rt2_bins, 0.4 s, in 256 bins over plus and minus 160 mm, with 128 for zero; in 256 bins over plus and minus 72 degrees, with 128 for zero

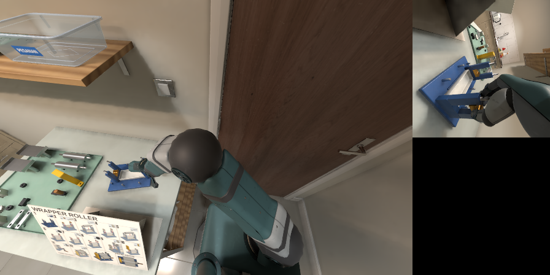R 254 590 122, 48 21 -85, -25 96 10, 17, tips 15 32 124, 22 63 125, 4 66 125. Base. Camera 12 188 804, 59 13 -80, 21 -98 0

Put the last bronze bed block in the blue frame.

0 128 128 107 128 128 128 249 128 128 128 128 128 128 128 128 128 128 128 128
